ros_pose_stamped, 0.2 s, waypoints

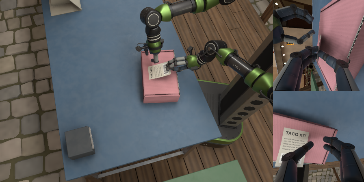R 497 66 136, 8 -12 -99, 53 -84 14, 25, tips 0 -22 146, 12 21 146, -12 20 146. L 398 110 127, 92 20 -34, -34 -7 -94, 0, tips 0 6 144, 12 -6 146, -12 -6 146. Base. Camera 460 718 1105, 7 -42 -90, -99 -17 0
right_pose: {position: {x: 0.4966, y: 0.0659, z: 0.1363}, orientation: {x: 0.958, y: 0.277, z: 0.020, w: 0.068}}
right_gripper: {position: 0.0254}
right_thumb: {thumb_x: 0.0000, thumb_y: -0.0220, thumb_z: 0.1456}
right_index: {index_x: 0.0115, index_y: 0.0205, index_z: 0.1463}
right_middle: {middle_x: -0.0115, middle_y: 0.0204, middle_z: 0.1463}
left_pose: {position: {x: 0.3980, y: 0.1103, z: 0.1272}, orientation: {x: -0.639, y: 0.513, z: -0.358, w: 0.447}}
left_gripper: {position: 0.0000}
left_thumb: {thumb_x: 0.0000, thumb_y: 0.0058, thumb_z: 0.1438}
left_index: {index_x: 0.0115, index_y: -0.0061, index_z: 0.1458}
left_middle: {middle_x: -0.0115, middle_y: -0.0057, middle_z: 0.1458}
base: {forward: 0.0000, left: 0.0000, turn_left: 0.000}

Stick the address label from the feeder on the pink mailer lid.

right_pose: {position: {x: 0.4817, y: 0.1242, z: 0.1113}, orientation: {x: 0.957, y: 0.281, z: 0.023, w: 0.070}}
right_gripper: {position: 0.0257}
right_thumb: {thumb_x: 0.0000, thumb_y: -0.0224, thumb_z: 0.1451}
right_index: {index_x: 0.0115, index_y: 0.0204, index_z: 0.1465}
right_middle: {middle_x: -0.0115, middle_y: 0.0207, middle_z: 0.1464}
left_pose: {position: {x: 0.3941, y: 0.1096, z: 0.1152}, orientation: {x: -0.673, y: 0.541, z: -0.315, w: 0.394}}
left_thumb: {thumb_x: 0.0000, thumb_y: -0.0121, thumb_z: 0.1342}
left_index: {index_x: 0.0115, index_y: 0.0096, index_z: 0.1379}
left_middle: {middle_x: -0.0115, middle_y: 0.0099, middle_z: 0.1381}
base: {forward: -0.0004, left: 0.0004, turn_left: 0.000}
